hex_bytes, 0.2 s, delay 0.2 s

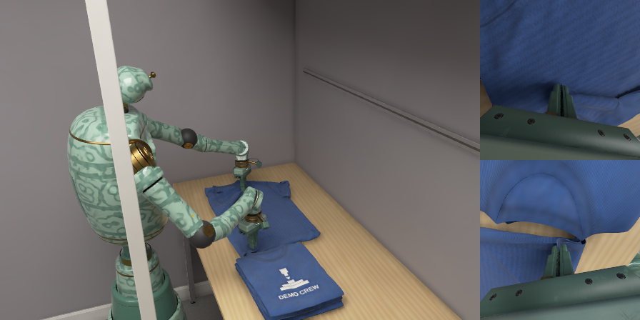R 8 1019 1457, -1 100 0, -69 -1 -72, 3. L -27 1035 1960, 2 99 -12, -40 -11 -91, 2. Base. Camera 1072, -2 41 91, 100 4 0

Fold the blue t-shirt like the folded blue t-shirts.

800800800800800800FF58027FF85485287780DFFF800800800
